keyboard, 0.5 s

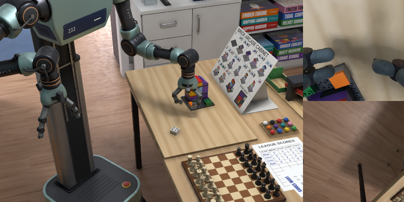R -337 782 1101, 0 100 0, 64 0 77, 126, tips 0 -75 146, 12 74 147, -12 74 147. L 129 1025 1563, -1 100 0, -99 -1 11, 42, tips 0 30 130, 12 -29 131, -12 -29 131. Base. Camera 1107, -2 54 84, 100 3 0

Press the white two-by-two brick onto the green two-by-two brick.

L> a2 f5 s4 e1
